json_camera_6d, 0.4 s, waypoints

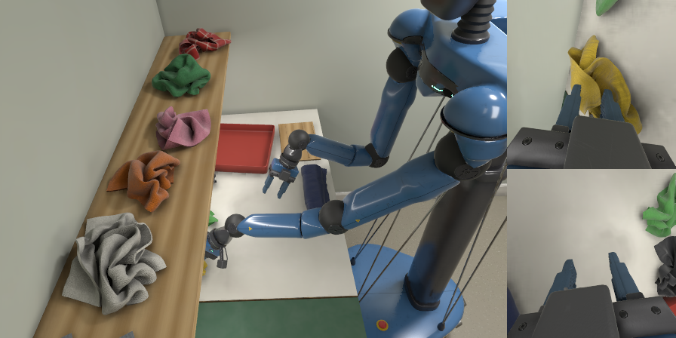R 71 84 1370, -39 82 41, -92 -33 -21, 50. L -223 309 1247, -75 57 32, 63 49 61, 31. Base. Camera 1855, -8 -73 -68
{"right": {"position": [0.071, 0.084, 1.370], "rotation": [0.041, 0.459, -0.887, -0.919, -0.332, -0.214], "gripper": 0.050}, "left": {"position": [-0.223, 0.309, 1.247], "rotation": [-0.194, -0.658, 0.728, 0.627, 0.488, 0.608], "gripper": 0.031}, "base": [0.000, 0.000, 0.000]}

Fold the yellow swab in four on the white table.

{"right": {"position": [0.071, 0.084, 1.369], "rotation": [0.041, 0.459, -0.888, -0.919, -0.332, -0.214], "gripper": 0.050}, "left": {"position": [-0.225, 0.311, 1.249], "rotation": [-0.193, -0.658, 0.728, 0.627, 0.488, 0.608], "gripper": 0.000}, "base": [0.000, 0.000, 0.000]}
